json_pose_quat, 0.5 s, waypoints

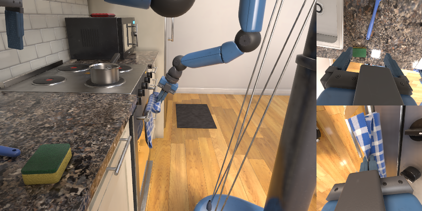R 423 -351 795, 45 -3 -89, 89 -5 45, 6. L 686 321 1153, 17 0 -99, 0 -100 0, 94. Camera 346 731 1204, 7 -93 -37, -100 -8 0
{"right": {"position": [0.423, -0.351, 0.795], "rotation": [0.170, 0.707, 0.668, 0.160], "gripper": 0.006}, "left": {"position": [0.686, 0.321, 1.153], "rotation": [0.001, -0.996, 0.000, -0.086], "gripper": 0.094}}

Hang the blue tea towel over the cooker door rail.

{"right": {"position": [0.421, -0.351, 0.724], "rotation": [0.165, 0.720, 0.656, 0.153], "gripper": 0.001}}
